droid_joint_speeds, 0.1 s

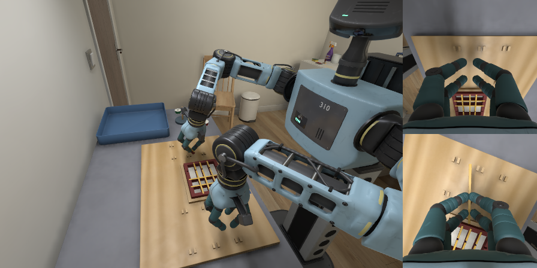R joints 105 27 -105 95 -91 95 45, 499 -140 67, 12 -31 -94, -93 -36 0, 0, tips 19 -8 130, 19 5 130, -19 7 132, -19 -10 131. L joints 101 50 -95 104 98 -90 -126, 470 194 81, 0 -2 -100, 100 0 0, 9, tips 19 13 131, 19 -13 131, -19 -13 131, -19 13 131. Torso joints 630. Base. Camera 601 464 518, -20 -81 -55, -97 23 2

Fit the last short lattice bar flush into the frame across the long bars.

[0.04, 0.02, 0.05, 0.49, -0.33, -0.42, -1.25, 1.00, 0.000, 0.000, 0.000, 0.000, 0.000, 0.000, 0.000, 0.000, 0.000, 0.000, 0.000, 0.000, 0.00, 0.00, 0.00, -0.01, 0.00, 0.00, 0.00, 0.92, 0.000, 0.000, 0.000, 0.000, 0.000, 0.000, 0.000, 0.000, 0.000, 0.000, 0.000, 0.000, 0.000, 0.000, 0.000, 0.00]
